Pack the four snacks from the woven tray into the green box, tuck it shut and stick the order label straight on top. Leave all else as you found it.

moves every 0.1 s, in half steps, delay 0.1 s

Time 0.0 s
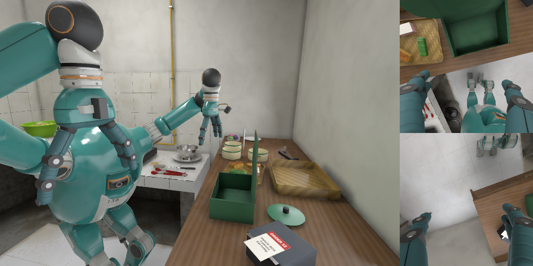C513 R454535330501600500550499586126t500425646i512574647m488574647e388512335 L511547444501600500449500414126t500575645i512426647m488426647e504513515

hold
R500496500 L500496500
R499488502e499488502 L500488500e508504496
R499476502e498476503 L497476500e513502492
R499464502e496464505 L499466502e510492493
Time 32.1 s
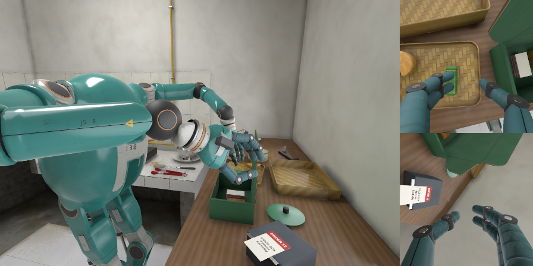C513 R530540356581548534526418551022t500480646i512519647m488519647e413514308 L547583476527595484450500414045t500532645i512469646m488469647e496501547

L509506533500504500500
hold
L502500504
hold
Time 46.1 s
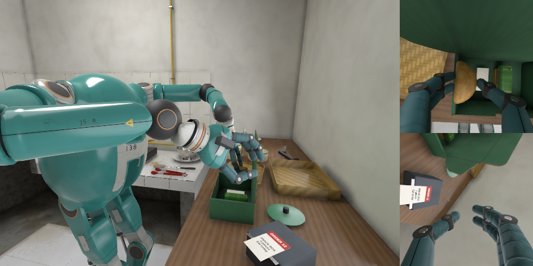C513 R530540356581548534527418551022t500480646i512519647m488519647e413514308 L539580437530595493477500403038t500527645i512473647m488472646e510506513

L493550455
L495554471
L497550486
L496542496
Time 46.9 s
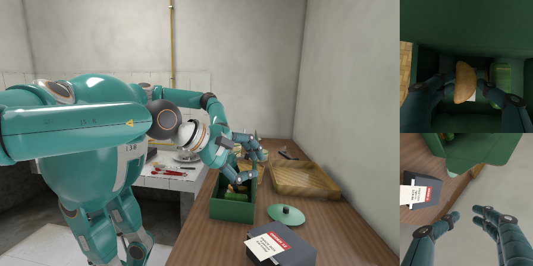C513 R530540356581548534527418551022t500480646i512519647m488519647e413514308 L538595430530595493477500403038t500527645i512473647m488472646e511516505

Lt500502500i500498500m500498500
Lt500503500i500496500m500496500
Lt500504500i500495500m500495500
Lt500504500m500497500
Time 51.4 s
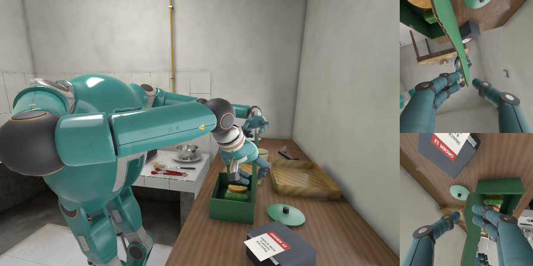C513 R536557376546577544414528542022t500480646i512519647m488519647e440519320 L556542443477521405591470472021t500519646i512482647m488481647e503524533

L493506475500500498500t500499500m500501500
L493504489497502486500t500495499i500503499m500504499
L492500499495504473500t500496500i500504500m500504500
L485500505492504463500t500495498i500504499m500504499e490502521
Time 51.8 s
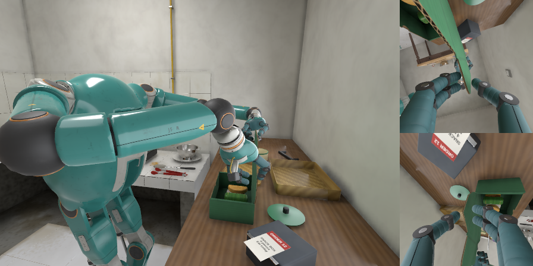C513 R536557376546577544414528542022t500480646i512519647m488519647e440519320 L554543439477521405588463471017t500517645i512483646m488484646e503526532

L477502506490504459500t500488495i500510497m500510497e485504531
L471504507493502453500t500497499i500502499m500502499
L469506509497500447500t500495499i500505499m500504499
L467510511498496441500t500495498i500506498m500502499
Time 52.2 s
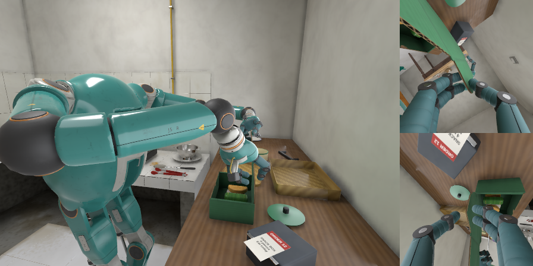C513 R536557376546577544414528542022t500480646i512519647m488519647e440519320 L549543440483522404571435472008t500513644i512486646m488490645e500527538

L465514510496494437500t500494498i500506498
L471518509497494435500t500495498i500505498m500501500
L477520508497492435500t500496499m500499501
R502500500 L481524504496490437500i500505498m500498501
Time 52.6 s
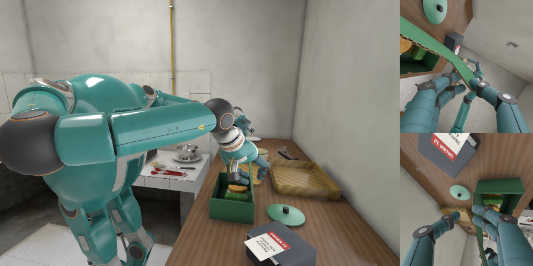C513 R536557376547577544414528542022t500480646i512519647m488519647e440519320 L542545442500524403531408477010t500515645i512485647m488491645e490529552

L483528504494490439500
L488530503494490439500i500504499
L490532503492488439500t500495498i500503499
L492532501490486439500t500498499i500501500
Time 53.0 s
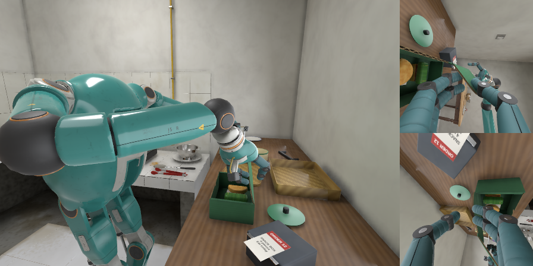C513 R536557376546577544414528542022t500480646i512519647m488519647e440519320 L540549443515517403494402481012t500517646i512486646m488490645e483536556

L494534499488486438500t500500499i500499500
L500534500488488442500t500499499i500498500m500499500
L504534498488488444500t500498499i500498500
L508532497486486446500t500497499i500498500m500498500
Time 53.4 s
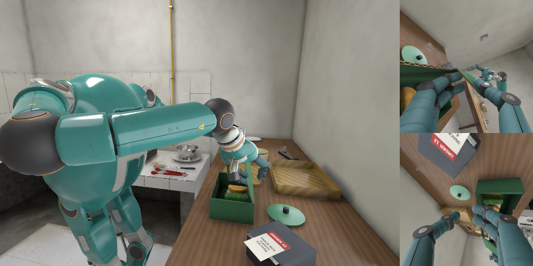C513 R536557376546577544414528542022t500480646i512519647m488519647e440519320 L539555443529497404450414488019t500523646i512485646m488489645e468562550

L510534497485486448500i500497500m500498500
L510532497486488458500t500495499e450578416
L510526497489492469500i500495501m500498500
L506512497496498496500t500494498i500495501
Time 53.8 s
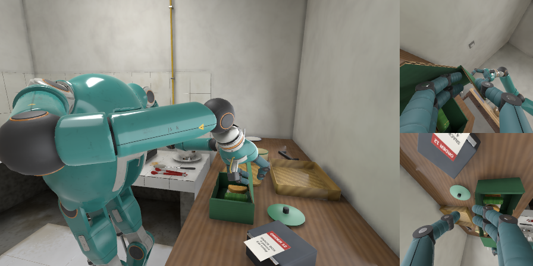C513 R536557376546577544414528542022t500480646i512519647m488519647e440519320 L541559443533479408428431490021t500524647i512484646m488488645e459577537

L502502498504502523500t500496498i500491501m500495500
L500492500510506543500i500491501m500494501
L500488500512510558500t500497498i500492501m500494501
L502482500511514566500i500494501m500496501
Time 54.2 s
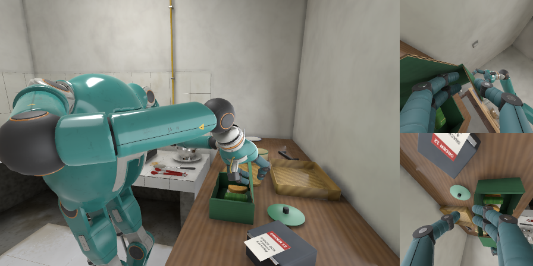C513 R536557376547577544414528542022t500480646i512519647m488519647e440519320 L541558443533491406446417488026t500523646i512476646m488482646e464569546

L504480500511514566500i500501501
L506478501509514565500i500504500m500498501
L508476501509512565500
L512472501508512561500
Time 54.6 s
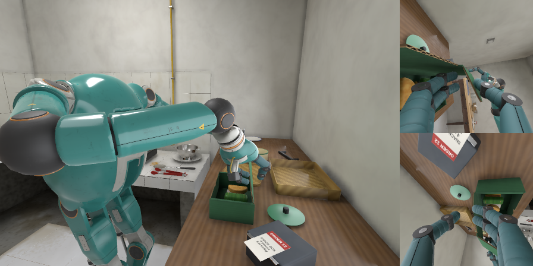C513 R536557376547577544414528542022t500480646i512519647m488519647e440519320 L542554442523512403489402486026t500521645i512477647m488479647e479545555

L514470499506510555500
L507480507504506537500t500499500
L500490516504500519500t500501501i500501500m500501500
L495494532506494517500i500502500
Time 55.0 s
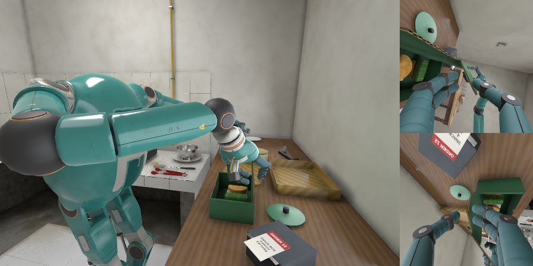C513 R536557376546577544414528542022t500480646i512519647m488519647e440519320 L543549444514521403517403482025t500520645i512478647m488479647e484533556

L496490542508488521500i500501500
L497492548511484529500i500501500
L499494548516482536500i500501500m500501500
L504494543518480540500
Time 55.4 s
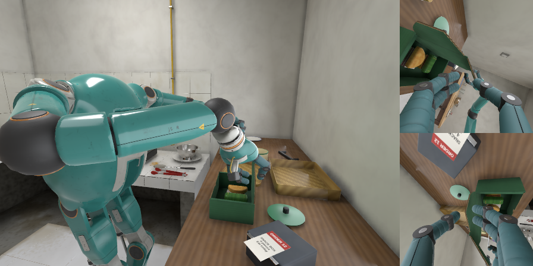C513 R536557376547577544414528542022t500480646i512519647m488519647e440519320 L542548454519532407538411477024t500521645i512480647m488480647e481519563

L508498535520478544500
L517504528519476546500
L524506523519476546500
L530510517521476546500
